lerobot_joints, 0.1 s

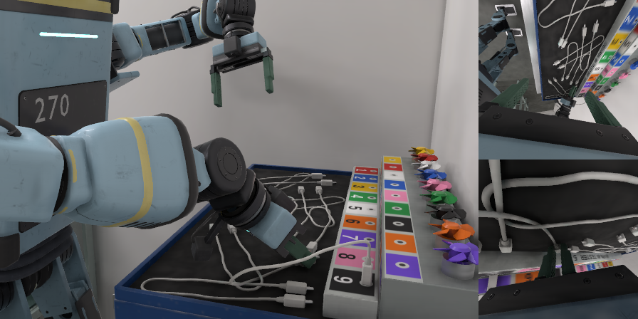R joints 81 45 -93 106 -129 39 35, 524 -114 16, 53 47 -70, -66 75 0, 11. L joints 124 69 -102 128 -68 65 -46, 359 209 216, 19 -48 -86, 95 -15 29, 110. Torso joints 518. Base. Camera 575 -730 310, -22 94 -24, 97 23 0
{"right_j1.pos": 80.9, "right_j2.pos": 44.8, "right_j3.pos": -93.0, "right_j4.pos": 105.8, "right_j5.pos": -129.4, "right_j6.pos": 38.7, "right_j7.pos": 34.6, "right_grip.pos": 10, "left_j1.pos": 124.0, "left_j2.pos": 69.4, "left_j3.pos": -101.6, "left_j4.pos": 128.0, "left_j5.pos": -68.5, "left_j6.pos": 64.8, "left_j7.pos": -45.6, "left_grip.pos": 100, "t1.pos": 518.4, "forward.pos": 0.0, "left.pos": 0.0, "turn_left.pos": 0.0}

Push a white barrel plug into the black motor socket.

{"right_j1.pos": 80.7, "right_j2.pos": 44.6, "right_j3.pos": -93.1, "right_j4.pos": 105.9, "right_j5.pos": -129.3, "right_j6.pos": 38.8, "right_j7.pos": 34.7, "right_grip.pos": 0, "left_j1.pos": 124.1, "left_j2.pos": 69.4, "left_j3.pos": -101.5, "left_j4.pos": 127.9, "left_j5.pos": -68.4, "left_j6.pos": 64.9, "left_j7.pos": -45.5, "left_grip.pos": 100, "t1.pos": 518.0, "forward.pos": -0.1, "left.pos": 0.2, "turn_left.pos": 0.0}
